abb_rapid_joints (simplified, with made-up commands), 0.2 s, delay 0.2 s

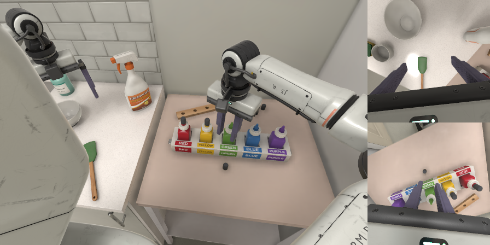R joints 119 46 -109 95 -71 90 77, 478 -253 1050, 1 0 -100, 52 86 0, 35. L joints 110 38 -93 73 -78 104 -104, 537 261 1098, 0 0 -100, 64 -77 0, 128. Torso joints 370. Base. Camera 98 -192 1538, 64 12 -76, 12 -99 -6
T_ROB_R: MoveAbsJ [118.8,46.4,-109.4,94.9,-70.8,90.3,76.5], v10, fine, tool0;
T_ROB_R: g_MoveTo 35.3;
T_ROB_L: MoveAbsJ [110.0,38.1,-92.8,73.1,-77.6,103.7,-103.8], v10, fine, tool0;
T_ROB_L: g_MoveTo 128.0;
Set_torso [370.3];
Set_base [0.0,0.0,0.0];

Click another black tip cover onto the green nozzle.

T_ROB_R: MoveAbsJ [110.1,51.5,-113.2,102.7,-79.4,80.5,79.0], v300, fine, tool0;
T_ROB_L: MoveAbsJ [110.0,38.1,-92.8,73.2,-77.6,103.7,-103.8], v10, fine, tool0;
Set_base [-0.1,0.0,0.0];
